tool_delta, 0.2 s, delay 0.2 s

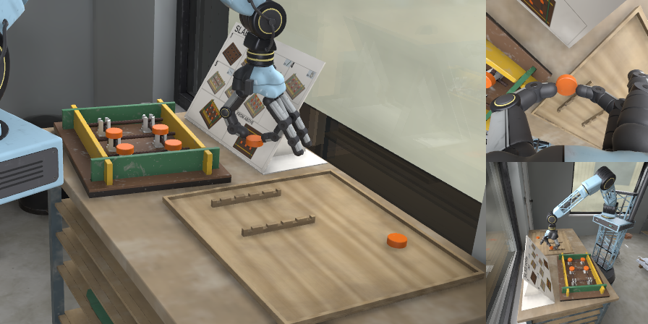R 69 644 1675, 1 100 -1, 92 -1 -38, 31, tips 0 -29 158, 30 113 167, 0 25 160, -30 113 166. Camera 1556, 2 39 92, 100 -6 0

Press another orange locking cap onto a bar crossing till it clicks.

R512400497501500500485t500510495i500498501m500483493r500498501
